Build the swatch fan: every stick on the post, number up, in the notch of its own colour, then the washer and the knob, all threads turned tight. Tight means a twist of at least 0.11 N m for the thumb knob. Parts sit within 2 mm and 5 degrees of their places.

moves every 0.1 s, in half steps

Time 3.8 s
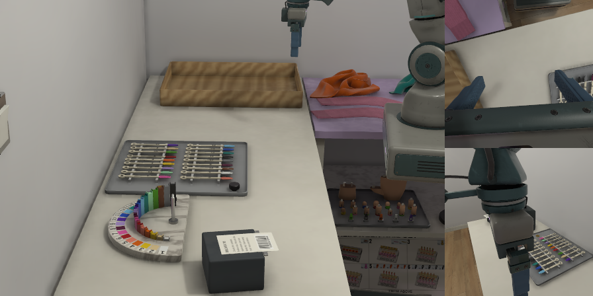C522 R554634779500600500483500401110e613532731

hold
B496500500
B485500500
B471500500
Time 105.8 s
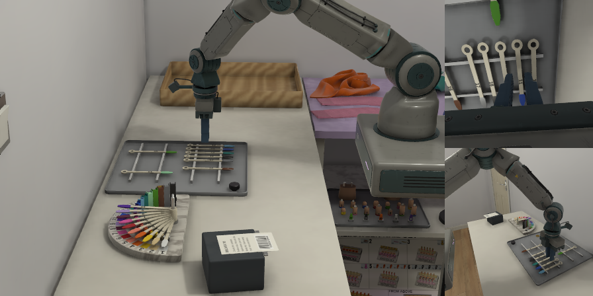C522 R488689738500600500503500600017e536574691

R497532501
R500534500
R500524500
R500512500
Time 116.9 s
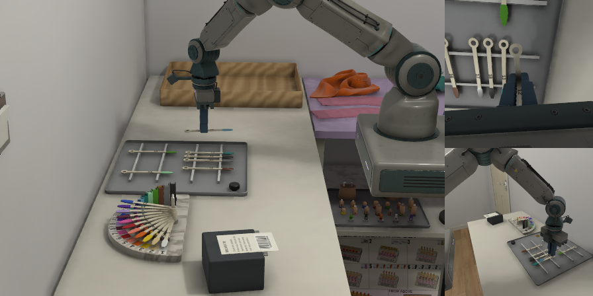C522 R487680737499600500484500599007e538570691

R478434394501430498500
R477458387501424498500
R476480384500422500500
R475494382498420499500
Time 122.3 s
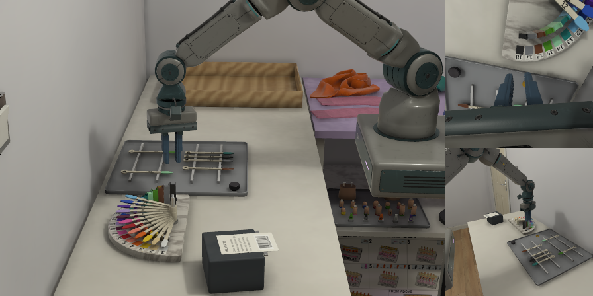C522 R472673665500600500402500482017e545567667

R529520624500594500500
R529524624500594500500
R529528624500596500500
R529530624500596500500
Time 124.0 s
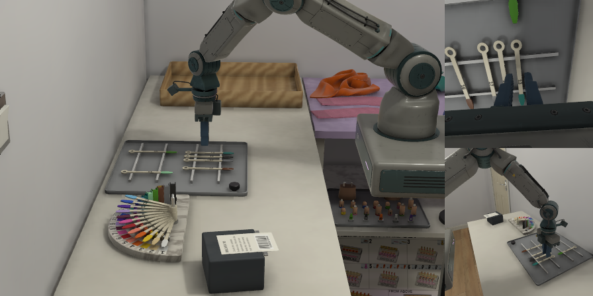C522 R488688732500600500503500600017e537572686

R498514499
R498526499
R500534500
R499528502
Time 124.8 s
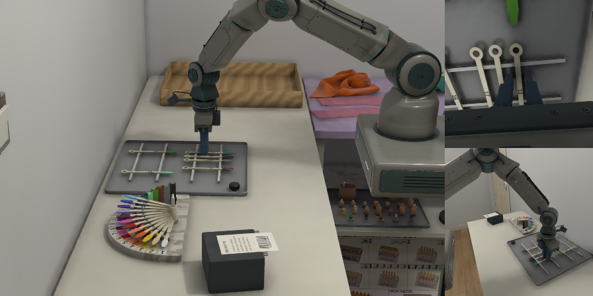C522 R488696732500600500503500600015e534577688

hold
hold
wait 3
R500492500
R501480498
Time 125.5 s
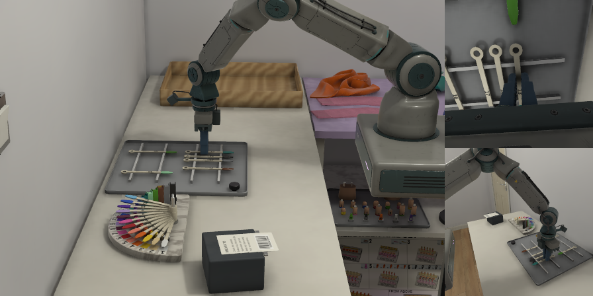C522 R488694732500600500503500600007e534577688

R499456491500494500500
R496432477500484500500
R489416448500462500500
R481416419500440500500
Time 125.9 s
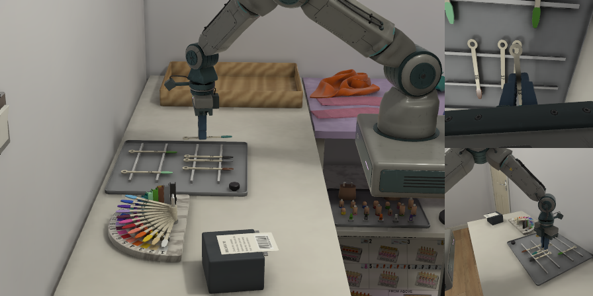C522 R486679724500600500483500598007e540568684

R477436398500426500500
R474458388501420498500
R473480385501416498500
R473494385498416499500
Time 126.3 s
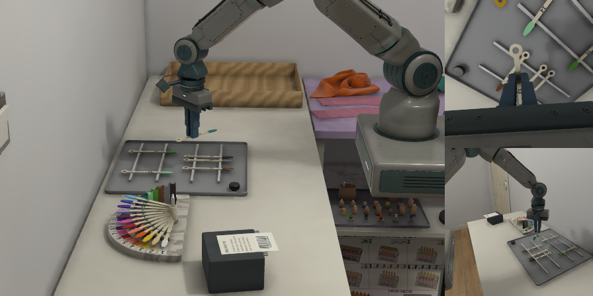C522 R480672700500600501429499571007e547562675

R475500386498416499500
R475500386500418500500
R474500384500418500500
R474500384498416499500
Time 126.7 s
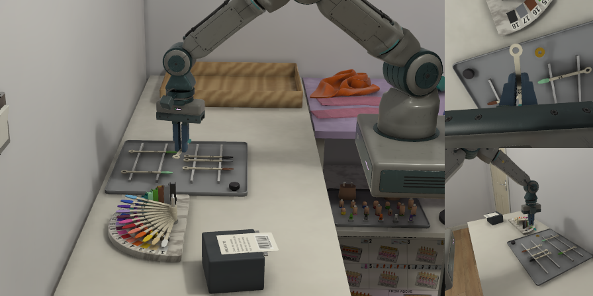C522 R474672675500600501401500515007e547563670

R473502385498416499500
R473502385500418500500
R475504386500418500500
R475508386500418500500
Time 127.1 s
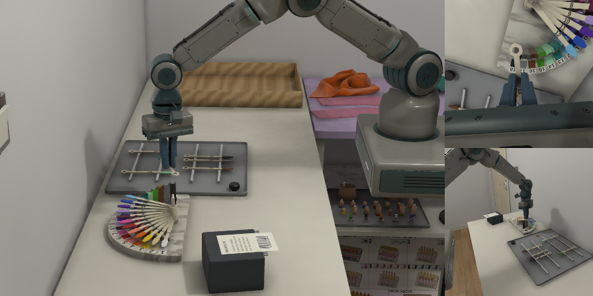C522 R469672650500600501411501454007e544569664

R477514393498422499500
R479518407498432499500
R486514438499454502500
R494508467499476502500
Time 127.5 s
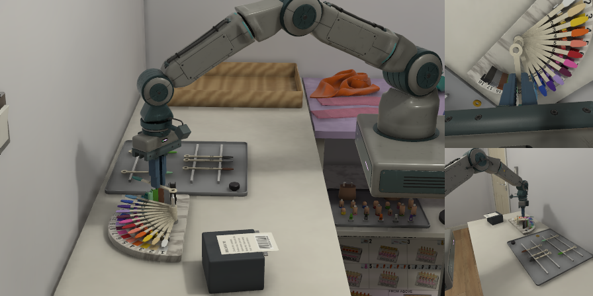C522 R465675633500600500439500421007e540579658

R498502488500490500500
R499500497
hold
hold
R499508502
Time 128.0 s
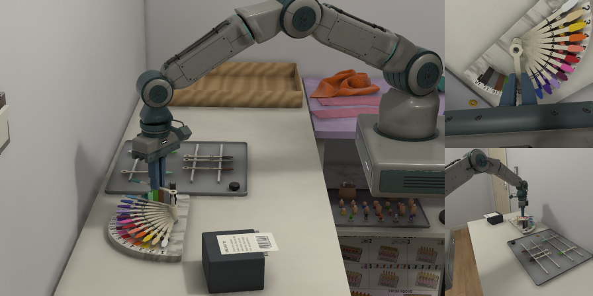C522 R464676632500600501441500419007e540580658

R499516502
R499518502
R500516500
hold
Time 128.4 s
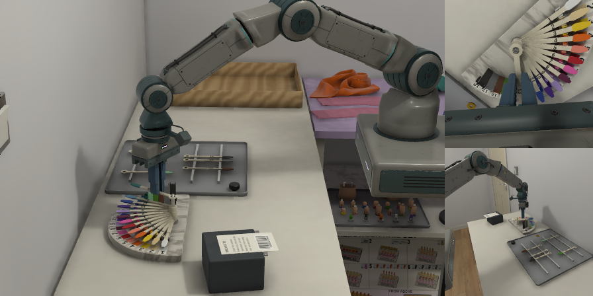C522 R464679632500600501441501419007e539582658

R500502500
hold
hold
R500512500
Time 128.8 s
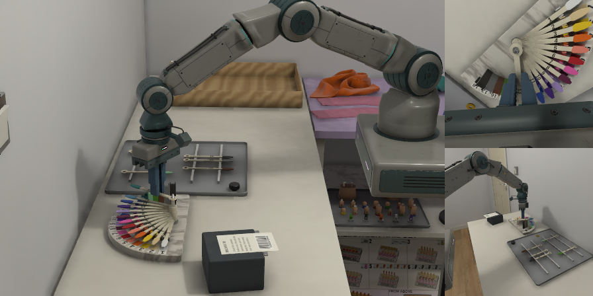C522 R464680632500600501441500419007e539582658

R500524500
R500524500
R502514501
R502506501
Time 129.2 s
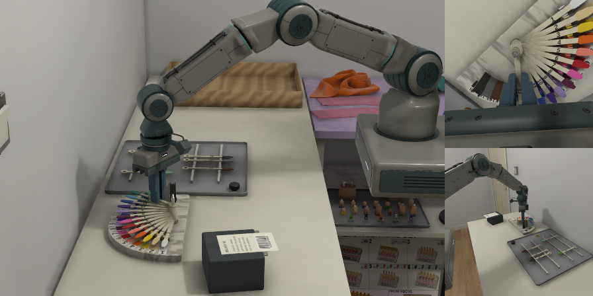C522 R464683632500600501441500419007e538584657

hold
hold
R500502500498500499510
hold
hold
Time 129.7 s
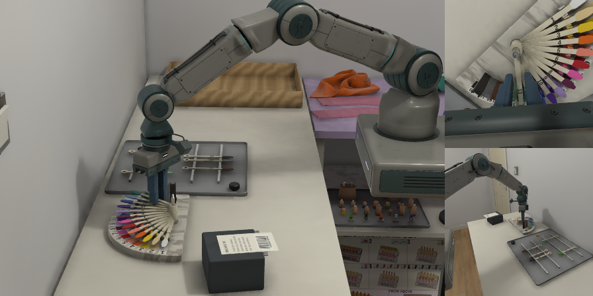C522 R464684632500600500441500419017e538584657

hold
R500496500
R499486502
R499468502
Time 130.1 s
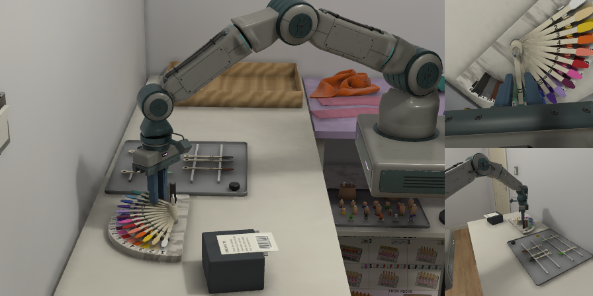C522 R464683632500600500441500419017e538584658

R500448506500504500500
R496446520500522500500
R490460541500546500500
R486480561500568500500
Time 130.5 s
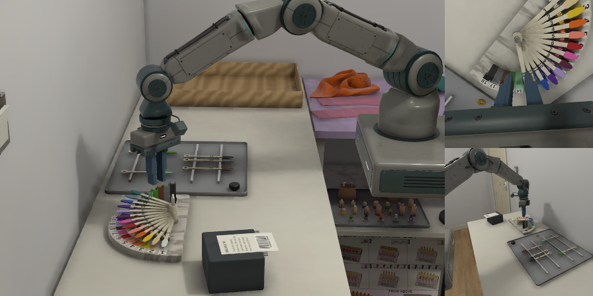C522 R463673637500600500428500431017e540578660

R481494579500586500500
R479506589500596500500
R478518590500600500500
R479524589500600500500
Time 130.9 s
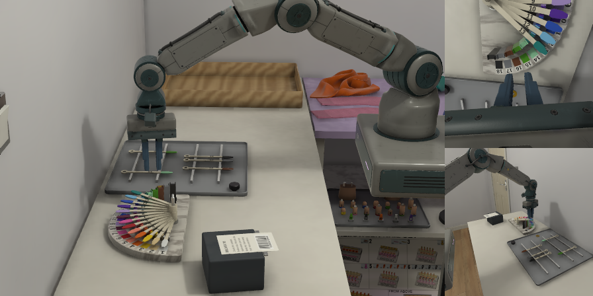C522 R459674655500600500400500493017e539578664

R481528589500600500500
R479530589500600500500
R479532589502600501500
R479530589502598501500
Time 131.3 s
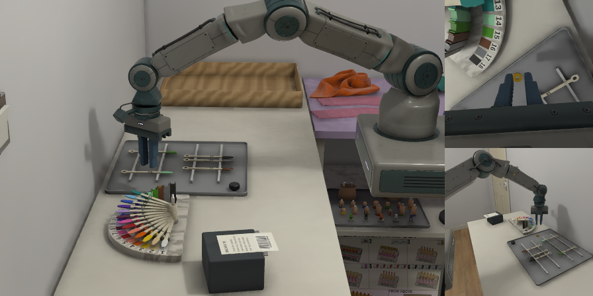C522 R455680674500600500423500564017e534584668

R481530589499598502500
R480528587499596502500
R481526579502588501500
R486522561502568501500
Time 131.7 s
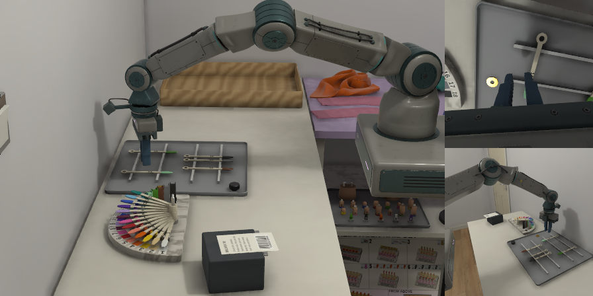C522 R451686693500600500483500599017e529593674

R492514536500542500500
R497504518500520500500
hold
R500500500
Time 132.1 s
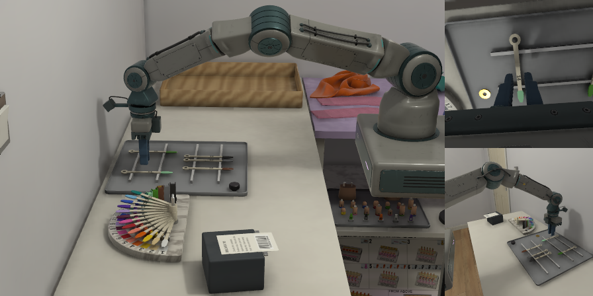C522 R450688698500600500503500600017e528596677

hold
hold
hold
R500506500
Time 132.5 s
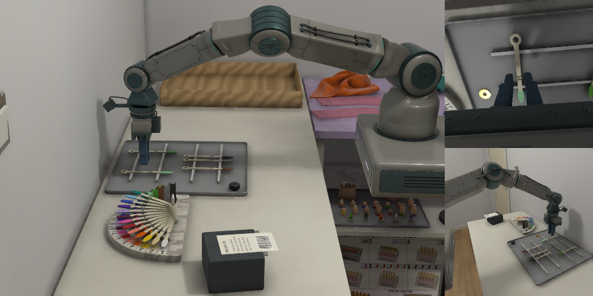C522 R450688698500600500503500600017e528596676

R502512501
R502526501
R503534499
R502530501
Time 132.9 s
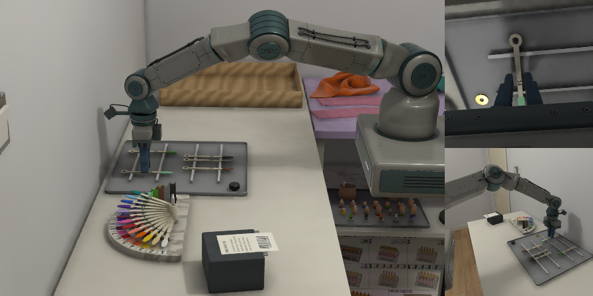C522 R450694698501600500503500600017e527598677

R500516500
R500506500
hold
R500500500499500502483
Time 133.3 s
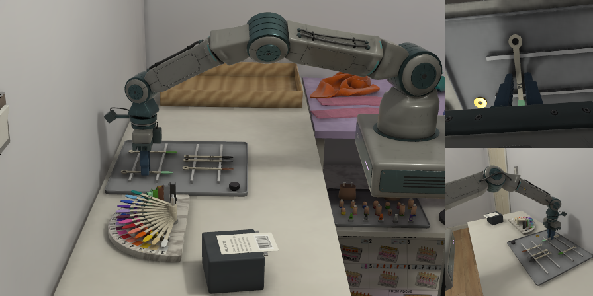C522 R450695698500600500503500600013e527599677

hold
hold
hold
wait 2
R500494500
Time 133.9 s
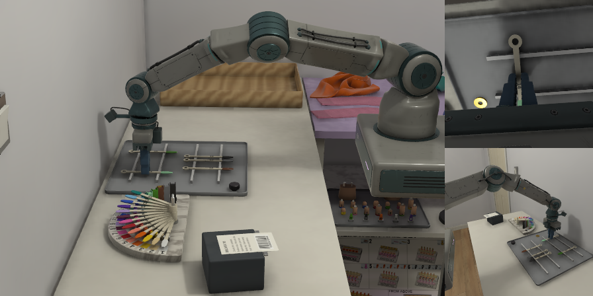C522 R450695698500600500503500600007e527599677

R501482498500498500500
R505456489500486500500
R507430473501470498500e519456480
R511416446501444498500e527446470
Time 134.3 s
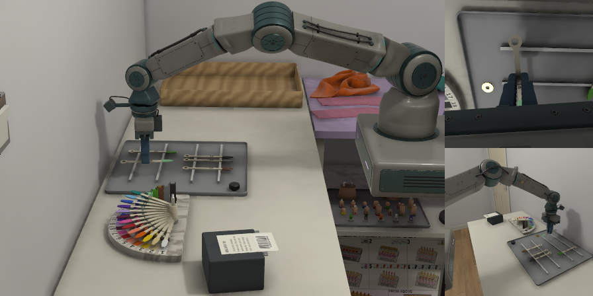C522 R451684693500600500486500599007e529593675

R518416425501420498500
R520434413500406500500
R521458411500402500500
R521482411501400498500
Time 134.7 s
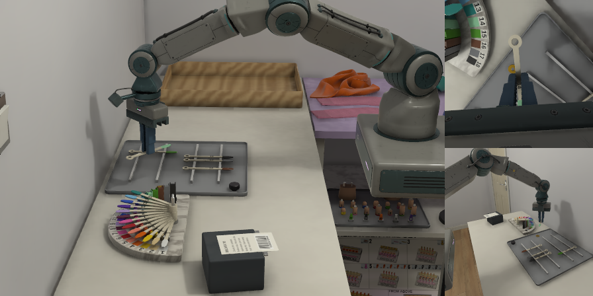C522 R455672675500600500425499566007e536581668

R520494409501400498500
R520498409498400499500
R520500409498400499500
R522504410501400498500
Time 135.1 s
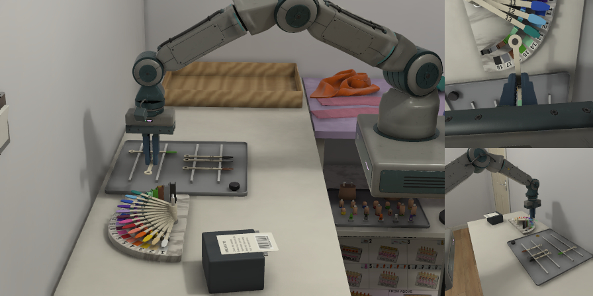C522 R459672655500600500400500497007e539578663

R522508410500402500500
R520514415498408499500
R516516429500418500500
R511514451500444500500
